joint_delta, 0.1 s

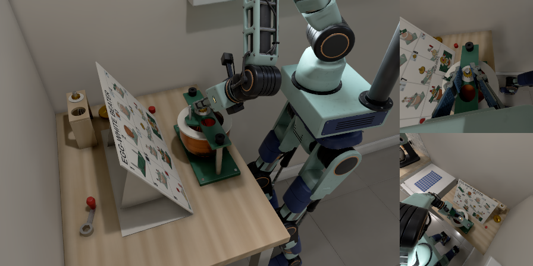R joints 14 32 56 132 -71 80 -20, 389 7 178, 26 -68 -68, -93 -36 0, 24. Torso joints 422. Base. Camera 574 720 758, -17 -70 -69, -97 24 0

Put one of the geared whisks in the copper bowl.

R519472514492519498467501
